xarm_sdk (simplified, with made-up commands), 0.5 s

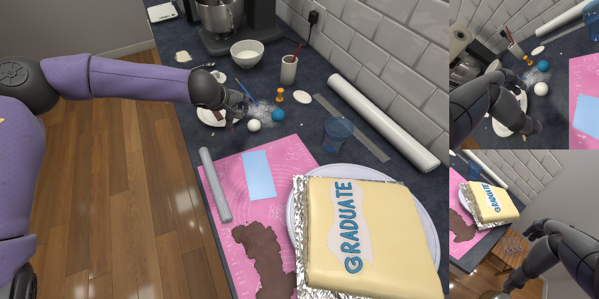R 414 11 225, 0 0 -100, 100 0 0, 83, tips 17 -11 104, 26 92 107, 7 92 107. L 539 570 89, 0 0 -100, -73 -69 0, 66, tips 17 0 106, 26 -81 107, 7 -81 107. Camera 411 131 566, 11 59 -80, 94 -32 -11
right.set_servo_cartesian([414.0, 11.2, 225.5, -179.9, 0.1, 89.9])
right.set_gripper_position(850)
right.move_thumb(16.7, -10.8, 104.2)
right.move_index(26.3, 91.7, 106.6)
right.move_middle(7.2, 91.7, 106.6)
left.set_servo_cartesian([539.3, 569.7, 88.9, -179.8, -0.1, -46.6])
left.set_gripper_position(680)
left.move_thumb(17.2, 0.2, 105.6)
left.move_index(26.3, -81.5, 106.6)
left.move_middle(7.2, -81.5, 106.6)

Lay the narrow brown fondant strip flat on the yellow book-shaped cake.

right.set_servo_cartesian([414.0, 11.1, 225.5, -180.0, 0.0, 89.9])
left.set_servo_cartesian([524.3, 627.3, 84.9, -179.7, 0.2, -24.6])
left.set_gripper_position(678)
left.move_thumb(17.0, 0.2, 105.5)
left.move_index(26.3, -82.1, 106.7)
left.move_middle(7.2, -81.3, 106.6)
